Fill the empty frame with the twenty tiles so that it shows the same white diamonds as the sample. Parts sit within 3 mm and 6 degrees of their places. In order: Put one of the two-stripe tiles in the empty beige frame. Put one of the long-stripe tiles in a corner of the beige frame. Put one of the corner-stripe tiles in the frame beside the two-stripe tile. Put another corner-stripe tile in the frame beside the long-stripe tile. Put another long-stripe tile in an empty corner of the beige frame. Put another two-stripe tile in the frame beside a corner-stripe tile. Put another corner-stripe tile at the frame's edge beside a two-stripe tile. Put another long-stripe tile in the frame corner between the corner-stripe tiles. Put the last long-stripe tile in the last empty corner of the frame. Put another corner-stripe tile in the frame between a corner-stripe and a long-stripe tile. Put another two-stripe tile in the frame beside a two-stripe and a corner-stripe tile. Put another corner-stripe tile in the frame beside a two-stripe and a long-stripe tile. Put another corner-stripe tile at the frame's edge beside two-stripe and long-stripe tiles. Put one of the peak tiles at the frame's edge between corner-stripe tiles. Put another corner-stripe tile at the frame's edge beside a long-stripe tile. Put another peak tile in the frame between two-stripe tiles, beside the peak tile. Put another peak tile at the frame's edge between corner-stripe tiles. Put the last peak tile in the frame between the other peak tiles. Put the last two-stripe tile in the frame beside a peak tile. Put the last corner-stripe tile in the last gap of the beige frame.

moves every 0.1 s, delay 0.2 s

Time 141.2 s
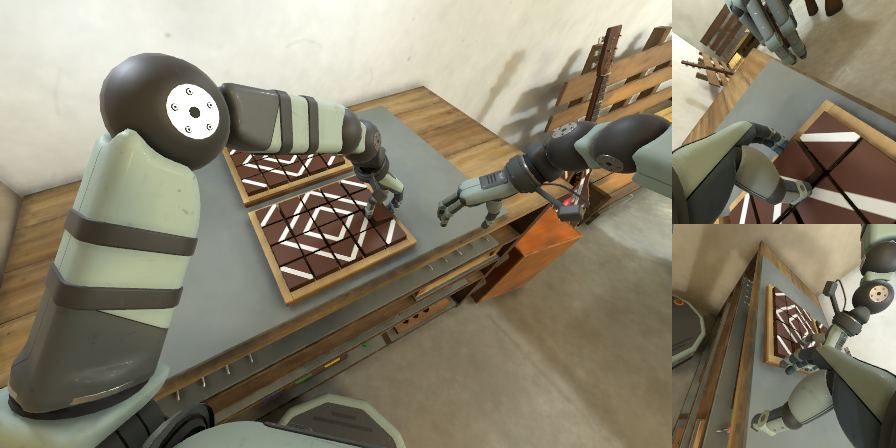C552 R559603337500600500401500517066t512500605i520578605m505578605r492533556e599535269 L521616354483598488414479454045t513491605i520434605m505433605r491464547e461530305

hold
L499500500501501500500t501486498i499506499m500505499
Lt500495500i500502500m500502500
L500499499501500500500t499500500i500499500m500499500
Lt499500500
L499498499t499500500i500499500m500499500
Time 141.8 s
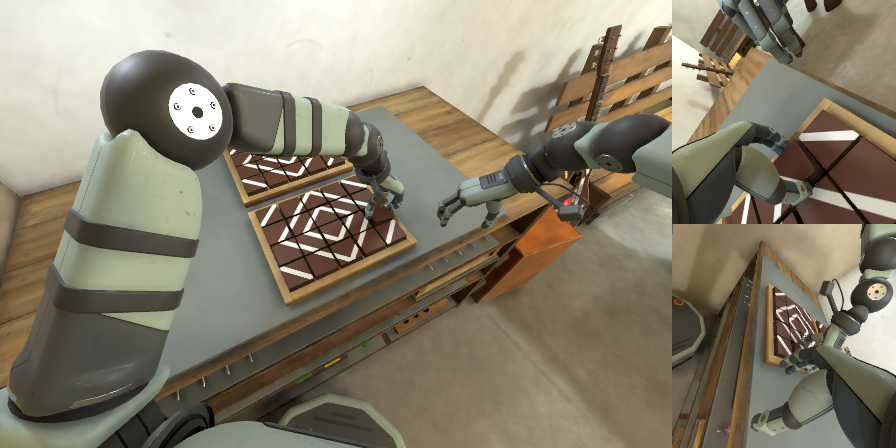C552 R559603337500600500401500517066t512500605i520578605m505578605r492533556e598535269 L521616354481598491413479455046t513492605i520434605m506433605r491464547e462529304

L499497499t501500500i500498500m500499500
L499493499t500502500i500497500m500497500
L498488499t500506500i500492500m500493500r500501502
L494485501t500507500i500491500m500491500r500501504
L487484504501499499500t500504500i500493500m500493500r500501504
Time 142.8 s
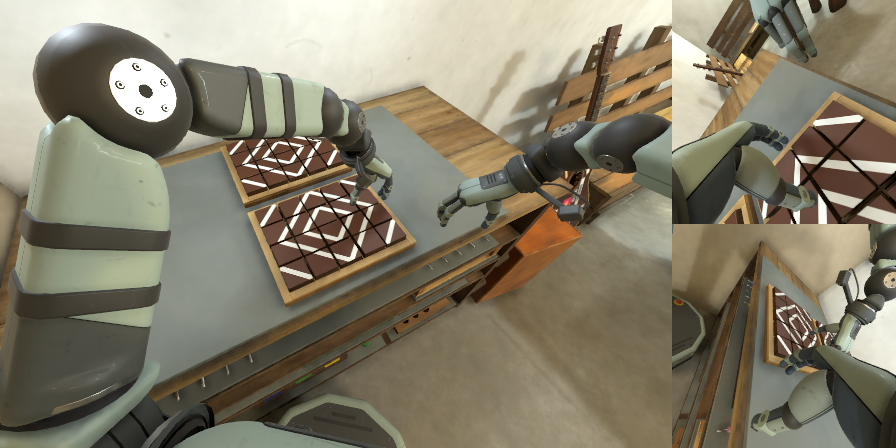C552 R559603337500600500401500517066t512500605i520578605m505578605r492533556e598535269 L509606359484598493414482452066t512500605i520422605m506422605r492466554e450523302

L444491523502497497500e463505502
L444491523502497497500
L444490523502497496500
L444489523502497496500
L445490523502498496500
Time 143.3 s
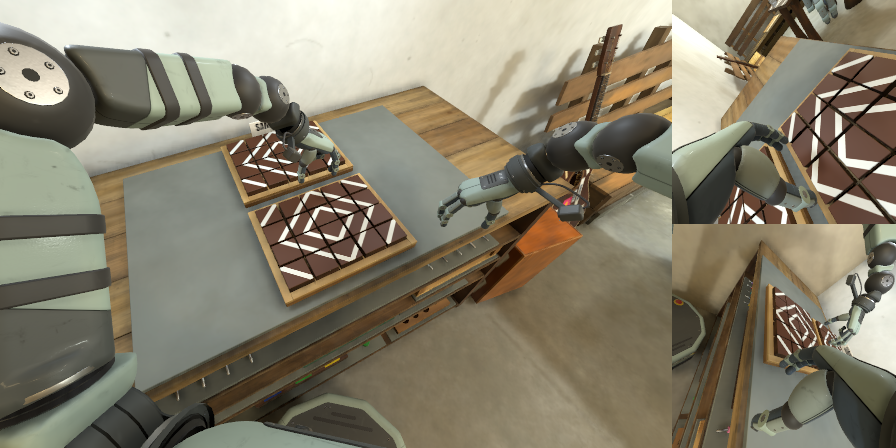C552 R559603337500600500401500517066t512500605i520578605m505578605r492533556e599535268 L480601372492600496416491447066t512500605i520422605m506422605r492466555e431525302

L450491521502498497500
L455492518502498497500
L465493514502498498500
L474495510501498498500
L484497506
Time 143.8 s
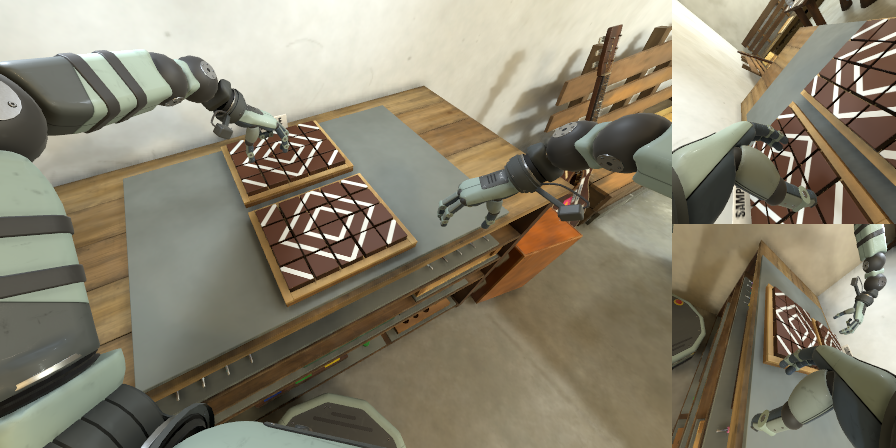C552 R559603337500600500401500517066t512500605i520578605m505578605r492533556e599535268 L453597383499600499417498444066t512500605i520422605m506422605r492466555e419531302

L491498503
hold
hold
hold
hold
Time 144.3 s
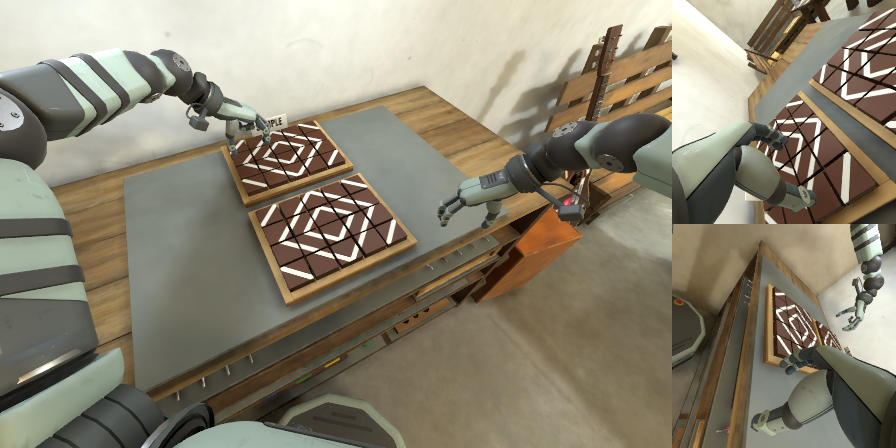C552 R559603337500600500401500517066t512500605i520578605m505578605r492533556e599535268 L447596386500600499418500443066t512500605i520422605m506422605r492466555e418533303

hold
L501499498
hold
L501499499
hold
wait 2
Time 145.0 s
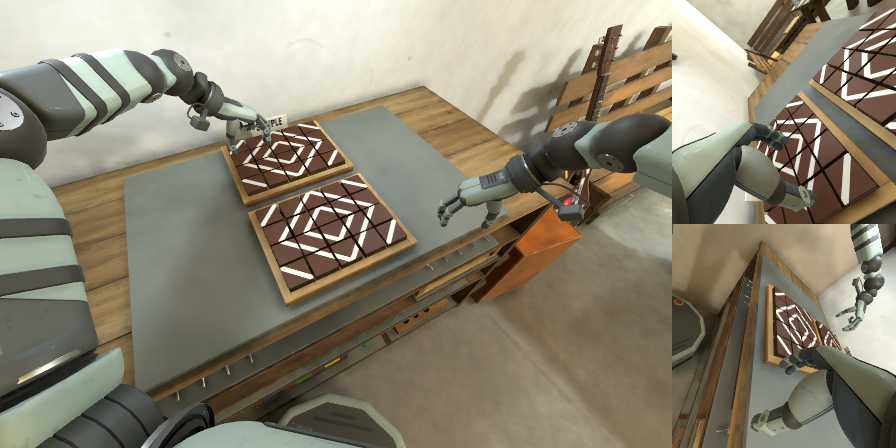C552 R559603337500600500401500517066t512500605i520578605m505578605r492533556e599535268 L447596386500600500418500443066t512500605i520422605m506422605r492466555e418533303

hold
hold
hold
hold
hold
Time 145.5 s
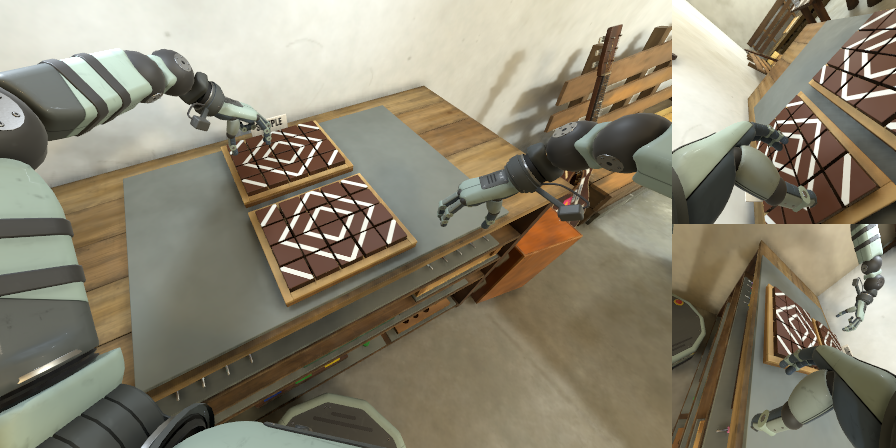C552 R559603337500600500401500517066t512500605i520578605m505578605r492533556e599535268 L447596386500600500418500443066t512500605i520422605m506422605r492466555e418533303

hold
hold
hold
hold
hold
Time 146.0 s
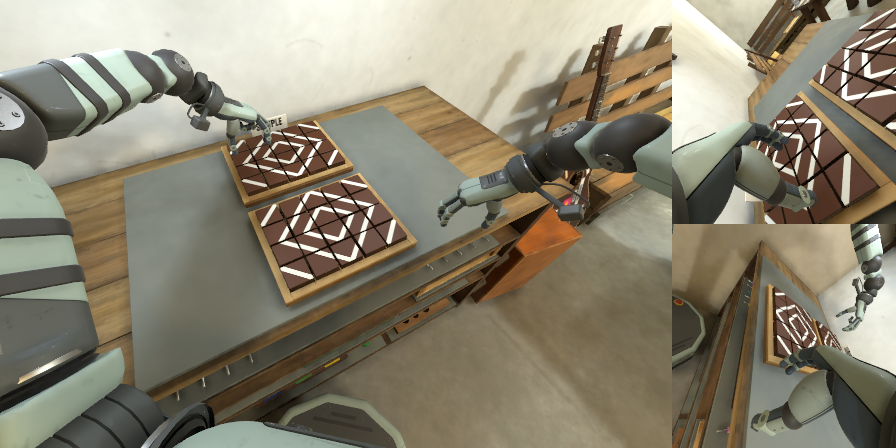C552 R559603337500600500401500517066t512500605i520578605m505578605r492533556e599535268 L447596386500600500418500443066t512500605i520422605m506422605r492466555e418533303

done
